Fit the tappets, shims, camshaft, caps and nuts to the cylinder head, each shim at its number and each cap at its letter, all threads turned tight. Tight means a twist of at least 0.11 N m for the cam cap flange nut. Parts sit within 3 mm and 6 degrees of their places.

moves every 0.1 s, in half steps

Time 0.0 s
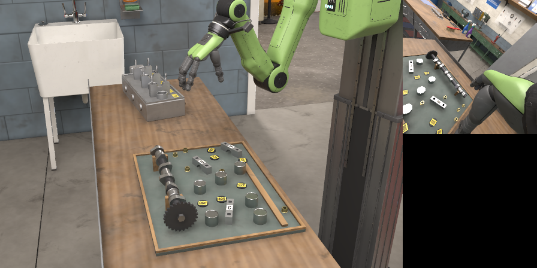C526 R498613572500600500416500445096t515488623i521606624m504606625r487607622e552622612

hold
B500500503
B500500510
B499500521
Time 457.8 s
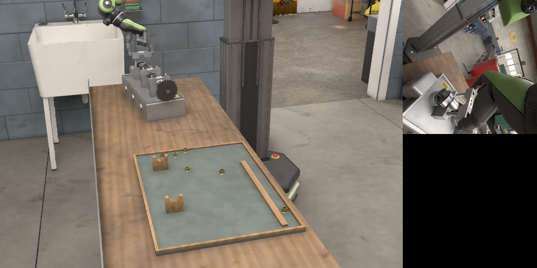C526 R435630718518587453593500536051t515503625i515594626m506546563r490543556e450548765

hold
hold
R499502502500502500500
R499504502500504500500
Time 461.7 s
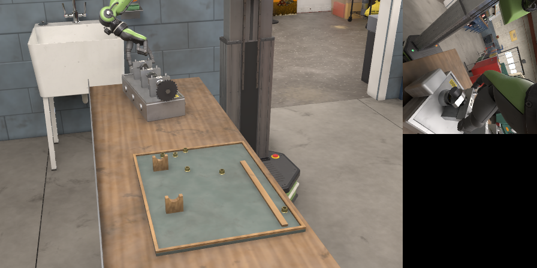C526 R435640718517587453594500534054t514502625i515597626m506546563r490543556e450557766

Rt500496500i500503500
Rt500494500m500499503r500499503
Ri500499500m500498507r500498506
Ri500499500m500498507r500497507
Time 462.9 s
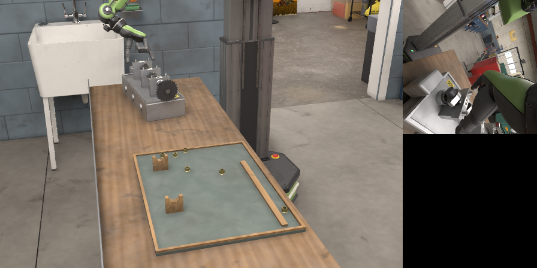C526 R435635718517587453594500535062t515495625i515599626m506543574r490540566e450554766

R504452501e500454500
R503462503e500458500
R502478501e500476500
hold
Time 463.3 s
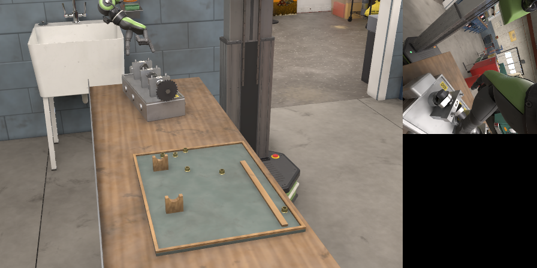C526 R435629718517587453594500535062t515495625i515599626m506543574r490540566e450546766

hold
hold
hold
hold
B502500500
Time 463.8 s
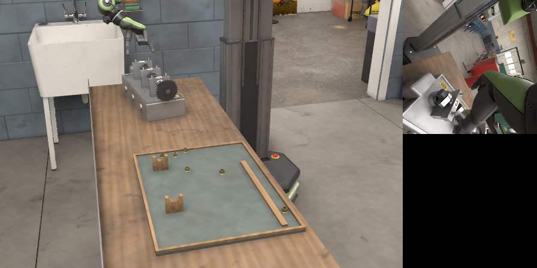C526 R435629718517587453594500535062t515495625i515599626m506543574r490540566e450546766

B507500501
B515500502
B523500503
B531500504
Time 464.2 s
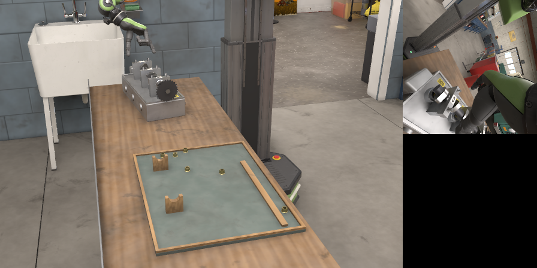C526 R436628714518586453594500535062t515495625i515599626m506543574r490540566e452546760

B538500505
B544500505
B550500506
B555500507
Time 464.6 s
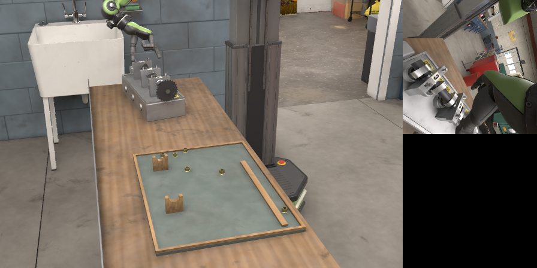C526 R444629693518587453593500536062t515495625i515599626m506543574r490540566e458546741

B560501508
B564501508
B568501507
B571500506
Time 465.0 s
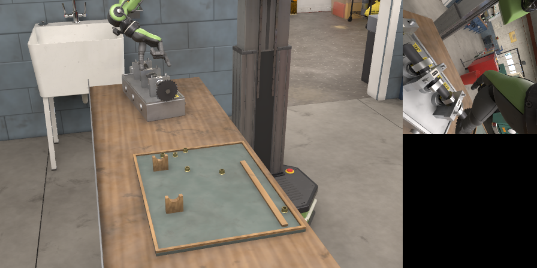C526 R456629664519587454592500538062t515495625i515599626m506543574r490540566e469546713

B572500507
B574501509
B574501510
B573501508
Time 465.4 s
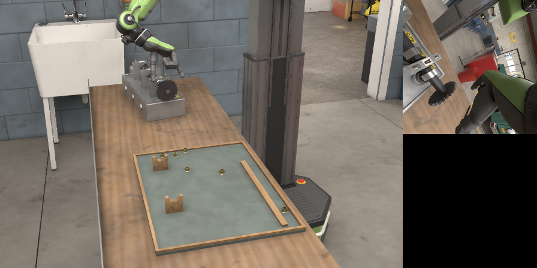C526 R468629636520587454591500541062t515495625i515599626m506543574r490540566e481546681

R502500501 B571500507
B569501508
B566501508
B562500507
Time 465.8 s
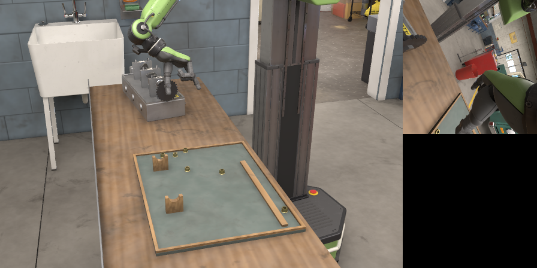C526 R484629602522587455590500543062t515495625i515599626m506543574r490540566e494546651

B558500504
B553500506
B547500507
B540500505
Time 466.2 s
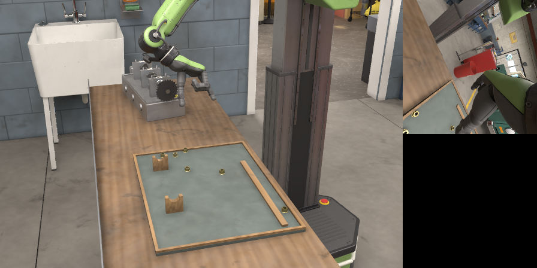C526 R494629579522587455590500544062t515495625i515599626m506543574r490540566e504546629

B533500504
B526500504
B519500503
B511500502
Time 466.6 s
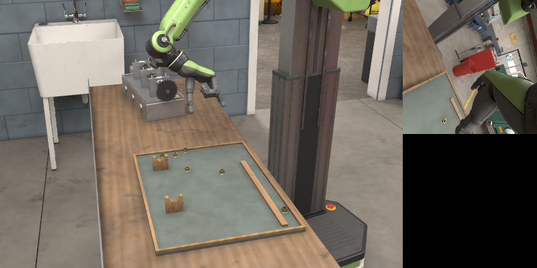C526 R500629567523587456589500545062t515495625i515599626m506543574r490540566e510546617

hold
hold
hold
hold
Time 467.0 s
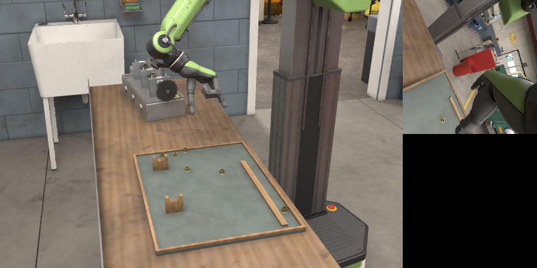C526 R501629566523587456589500545062t515495625i515599626m506543574r490540566e510546616

hold
R502508494509512502500t500501500i500499500
R499514492516524506500t500509500i500490500
R501516490519530506500t500511500i500488500
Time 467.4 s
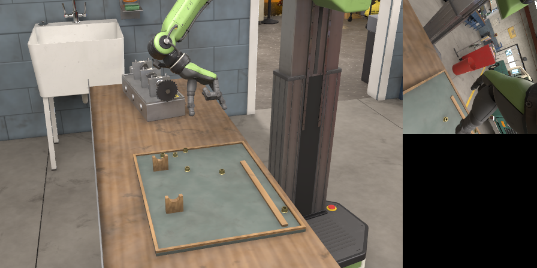C526 R501630565517589459593499538058t515497625i515596626m506543574r490540566e510546615

R501514490519530506500t500510500i500490500
R502514489517530504500t500509500i500490500
R502514489517530504500t500510500i500489500
R503514490517532504500t500509500i500490500
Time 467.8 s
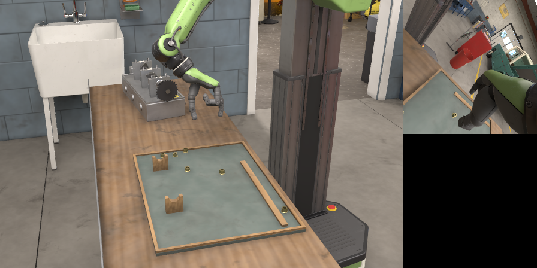C526 R500633564508594467598499519041t515508625i515583626m506543574r490540566e510545615

R502514491516532503500t500509500i500489500
R503512490514532502500t500509500i500488500
R503512490514532502500t500509500i500493500
R505510488514532502500t500510499i500495499
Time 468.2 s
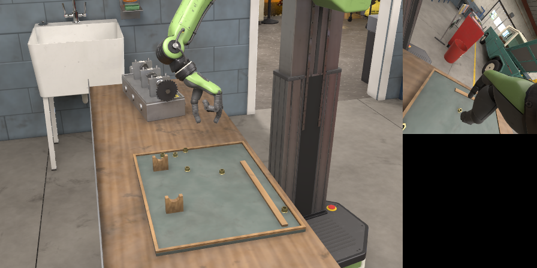C526 R501637562498598480600500492021t515521625i515569626m506543574r490540566e511545614

R505510488514532502500t500504499i500493499r500500499
R505510488514534502500t500502500i500498500r500501500
R506510490513534500500t500502499i500497499
R506508490511532499500t500509498i501493498m500500498r500500498
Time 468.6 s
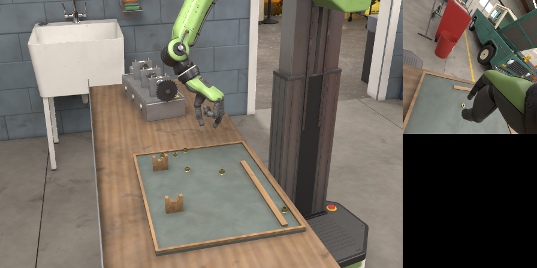C526 R502639560494599491595503468014t515525624i515565625m506543574r490541566e511545614

R505508488511532499500t500502500i500501500m500500501r500499500
R508508488511534499500m500500501
R508508488511534499500r500500501
R506506487510534498500
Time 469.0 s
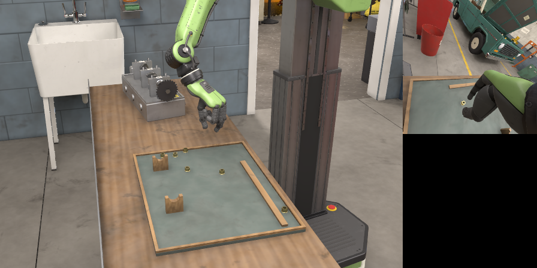C526 R503641558494600501584506447011t515528624i515565625m506543574r490540566e511544613

R506506487510534498500
R507506485508534497500
R507506485508534497500
R507506485508534497500
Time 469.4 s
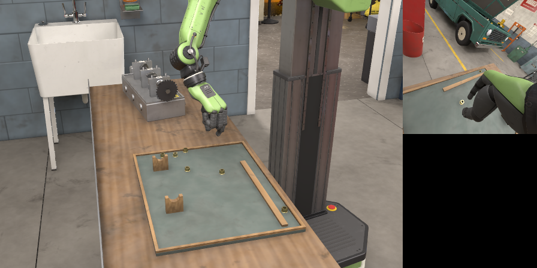C526 R504642555498600509568508428012t515528624i515566625m506543575r490540566e511544613

R507506485508534497500
R507504485507536495500
R507504485505536494500
R507504485505534494500
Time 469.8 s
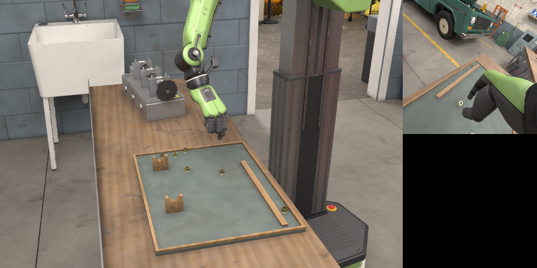C526 R506643552503599514550511414012t515528624i515566625m506543575r490540566e512544612

R507504485505534494500
R507502482502534494500
R507502482502534494500
R507500482502534491500
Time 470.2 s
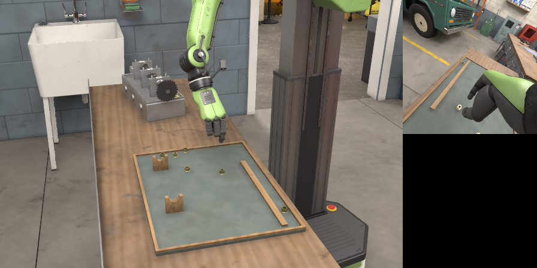C526 R508644549513598515525512404012t515528624i515566625m506543575r490540566e512543612

R506500484502534491500
R505500485501528493500
R503500490501520496500
R502500494
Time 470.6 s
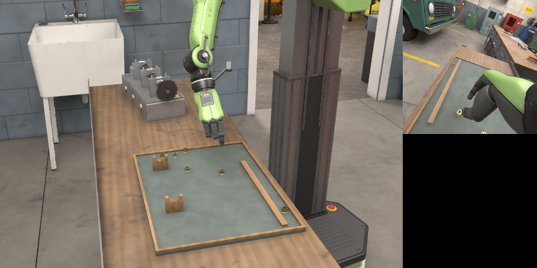C526 R509644546520597513507512401012t515528624i515566625m506543575r490540566e512543611

R501500498500504500500
hold
hold
hold
R502508501e500510500
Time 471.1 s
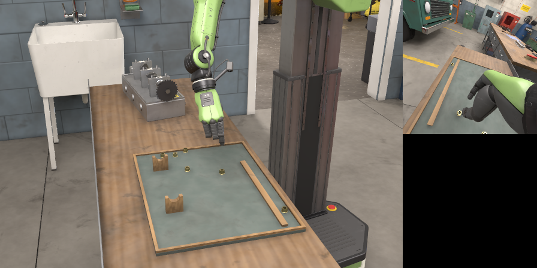C526 R509644545521597513503512401012t515528624i515566625m506543575r490540566e512543611

R502524501e500526500
R500542500e499538502
R500552497e499546502
R500556497e499548502
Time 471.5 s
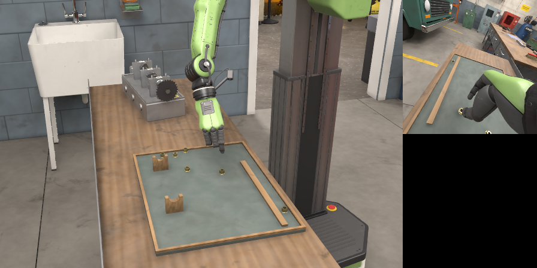C526 R509650546520597512503512401012t515528624i515566625m506543575r490540566e512550611

R500552497e499546502
R500548497e500546500
R500536497e501544498
R498520496e501526498
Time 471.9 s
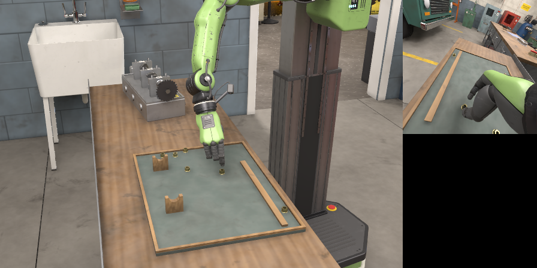C526 R510661545520597512503512401012t515528624i515566625m506543575r490540566e512560611

hold
R502498501
hold
hold
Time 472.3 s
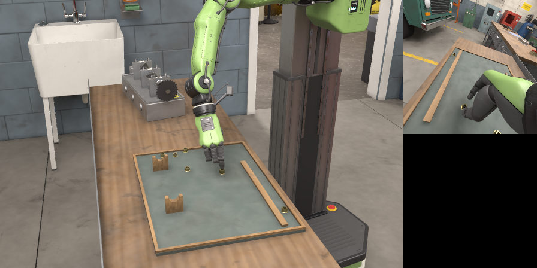C526 R509662545521597513503512401012t515528624i515566625m506543575r490540566e512561611

R503506503499498502500
R507510504499498504500
R507516504495502509500
R504520501494506513500
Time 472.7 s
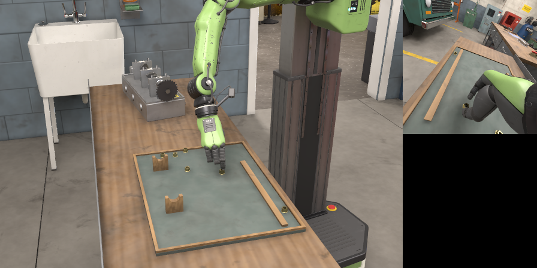C526 R510664546517598511503511401012t515528624i515566625m506543575r490540566e512561612

R503520503493508515500
R503518503493508515500
R504518501490510518500
R504514501490510518500
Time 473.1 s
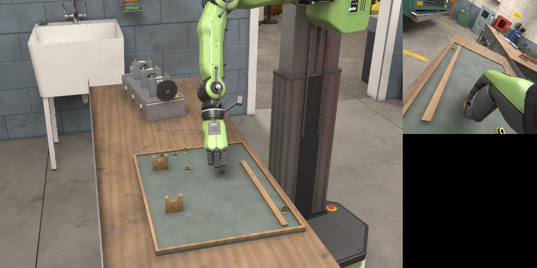C526 R510668546507600504496505400012t515528624i515566625m506543575r490540566e511562613

R503508503492506512500
R502502501
hold
hold
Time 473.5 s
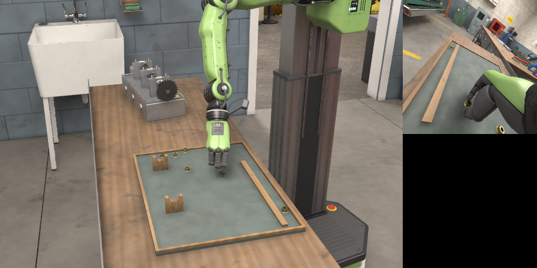C526 R511669546501600501493501400012t515528624i515565625m506543575r490540566e511563614

Rt500505500i500496500
hold
Rt500505500i500496500
Rt500504500i500495500
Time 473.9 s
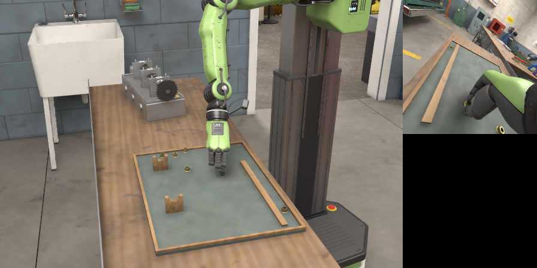C526 R511669546501600501493501400006t515533624i515562625m506543574r490540566e511563614

Rt500504500i501495500
Rt500504500i501495500
Rt500504500i501494500
Rt500503499i500495499m500500499
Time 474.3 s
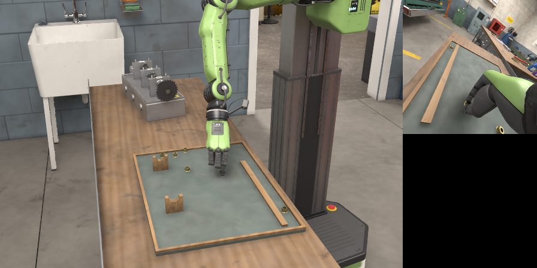C526 R510669545501600501493501400002t515535625i516560627m506543574r490540566e511563614

Rt501507497i501491496m500500497r500500498
Rt501511496i502488495r500500497
Rm500500497
Rt501512496m500500497r500500497
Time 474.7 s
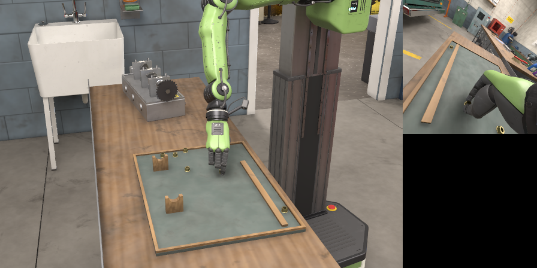C526 R510669546501600501493501400001t515535624i516558625m506543572r490540563e511563614

Rm500500497r500500497
Rm500500497
Rm500500497r500500497
R500498500
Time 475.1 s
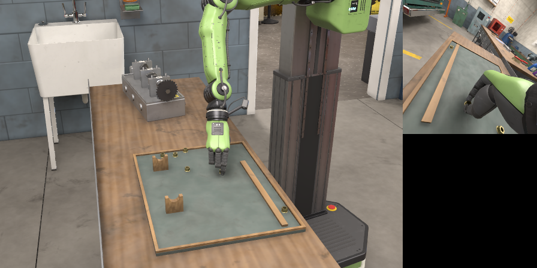C526 R510669546501600501493501400001t515535624i516558625m506544568r490540559e511563614

R500488500m500500497r500501497e503486497
R500474500e503472497
R502458501m500500497e501460498
R502448501r500501499e503454497
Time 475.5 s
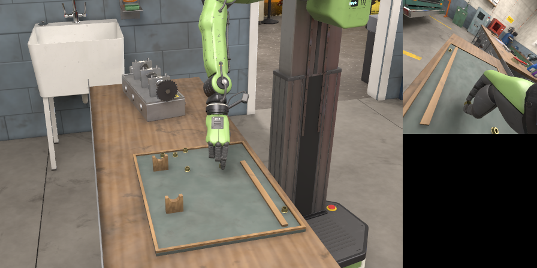C526 R510663546502600501493501400001t515536624i516558625m506544565r490541557e511558614

R502438501e502450494
R500444503t502511497m500501498r500501499e503452497
R500446506e501454498
R500446506e501454498
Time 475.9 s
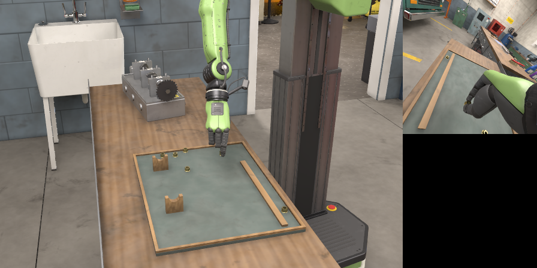C526 R510652545502600501494502400001t516535624i516558625m506545563r490542556e511547613

R500444506e501454498
R500444506e501454498
R502446507e500454500
R502448507e500454500
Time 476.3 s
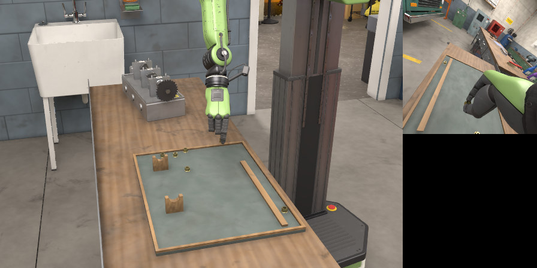C526 R510642545502600501494501400002t516535624i516558625m506545562r490542556e511537613

R502448507e501454498
R500452506e500456500
R500462506e499460502
R502478504e499476502
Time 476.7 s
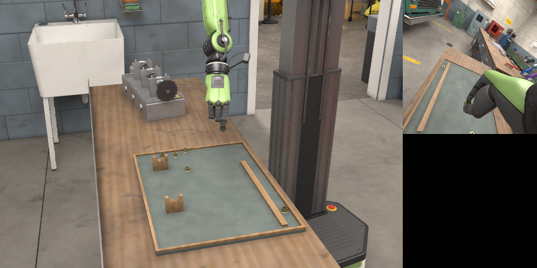C526 R510634546501600501493501400002t516535624i516558625m506545562r490542556e511528614

hold
hold
hold
hold
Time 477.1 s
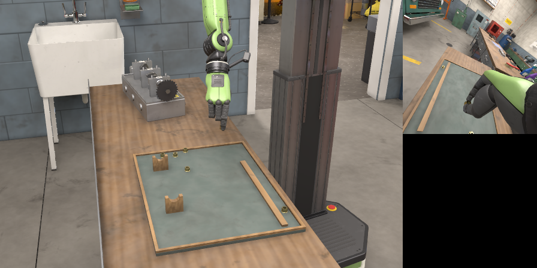C526 R511634546501600501493501400002t516535624i516558625m506545562r490542556e511527614

R500498500
R507496498
R534488485499494502500
R573476470499484502500
R597470464499480502500
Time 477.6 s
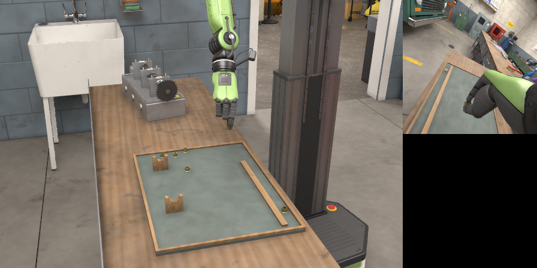C526 R515632544501600501496501400002t516535624i516558625m506545562r490542556e513525610

R580474474499484502500
R544486488
hold
hold
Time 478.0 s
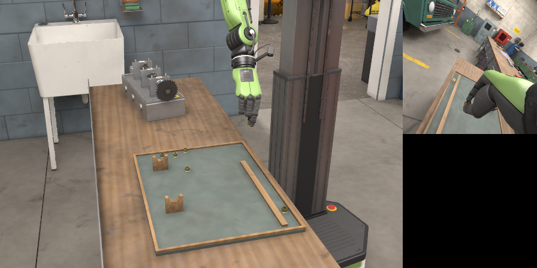C526 R529628539500600500506500400002t516535624i516558625m506545562r490542556e516521605

R497500500500498500500
hold
R501498498500500500500 B499500496
B496500486
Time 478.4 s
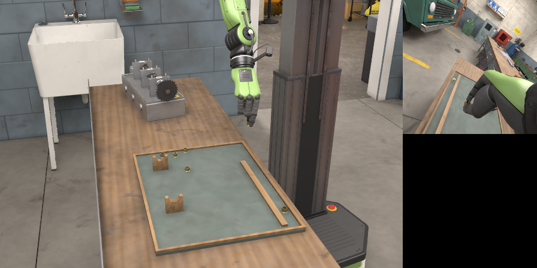C526 R528628539500600500506500400002t516535624i516558625m506545562r490542556e516521606

B492500472
R495500506 B489500459
B486501448
B483501440
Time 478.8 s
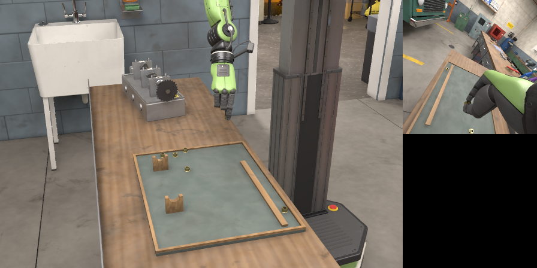C526 R511628554500600500495500400002t516535624i516558625m506545562r490542556e506521621

R500498503 B481501433
B479501427
R500498503 B478502422
B478502420
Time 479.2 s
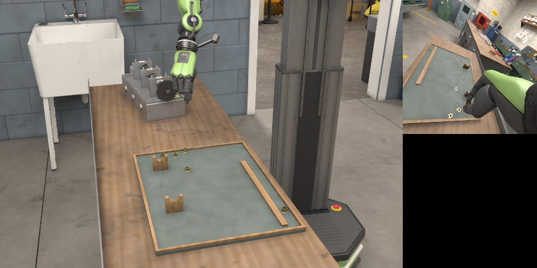C526 R482628588500600500474500403001t516535624i516558625m506545562r490542556e491521655

B478502421
B478502424
B479501429
B482501435
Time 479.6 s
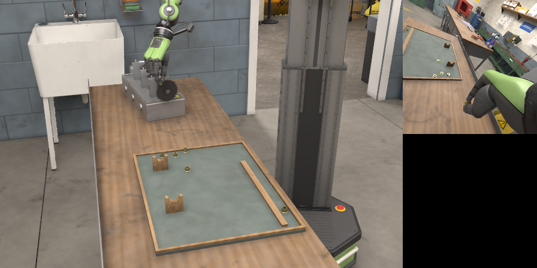C526 R460628630500600500453500412001t516535624i516558625m506545562r490542556e484521693

B484501441
B486501450
R501500496 B489501463
B493501475
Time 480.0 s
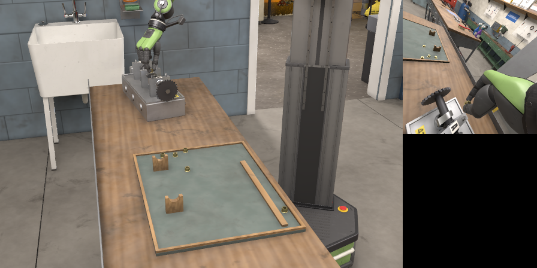C526 R451628660500600500440500420001t516535624i516558625m506545562r490542556e484521718

B497500487
R502500491
R501500493
hold
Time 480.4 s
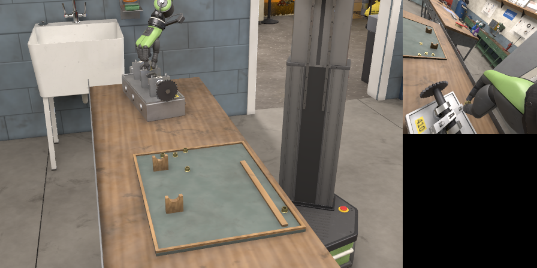C526 R450628663500600500438500421001t516535624i516558625m506545562r490542556e485521722

hold
hold
Rt502512496i501490497r499501500
hold
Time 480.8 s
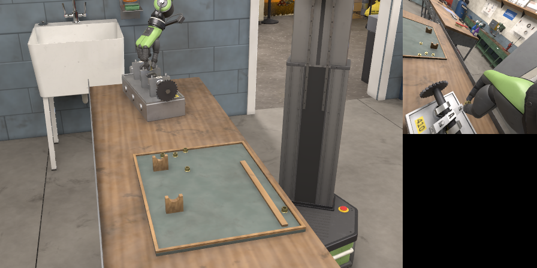C526 R450628664500600500438500421001t516535624i516559625m506545562r490542556e485521721

hold
hold
hold
hold
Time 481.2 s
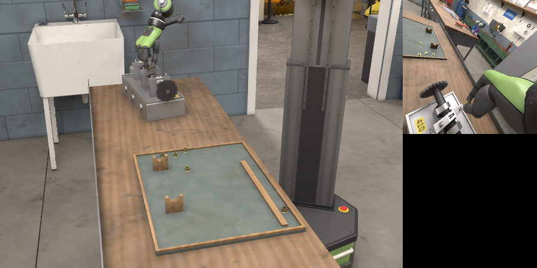C526 R450628663500600500438500421001t516536624i516559626m507545562r489543556e485521721

R504500501
R507502501500498497500
hold
R503500500
